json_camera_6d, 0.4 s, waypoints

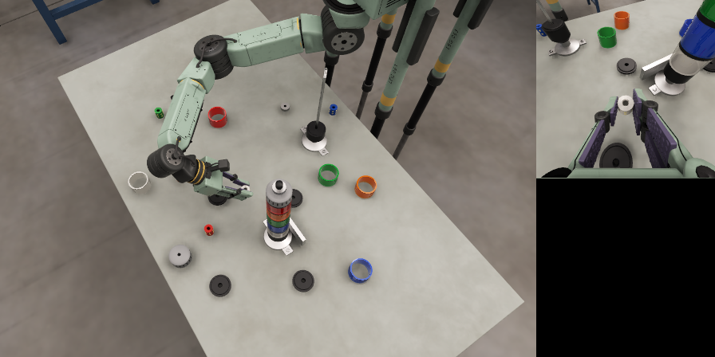R -70 29 1151, 71 29 64, 5 89 -45, 23. Base. Camera 1117, -1 -45 -89
{"arm": {"position": [-0.070, 0.029, 1.151], "rotation": [0.704, -0.353, -0.616, 0.051, 0.890, -0.453], "gripper": 0.023}, "base": [0.000, 0.000, 0.000]}

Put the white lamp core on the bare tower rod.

{"arm": {"position": [-0.004, -0.072, 1.073], "rotation": [0.692, -0.392, -0.606, 0.107, 0.886, -0.451], "gripper": 0.017}, "base": [0.000, 0.000, 0.000]}
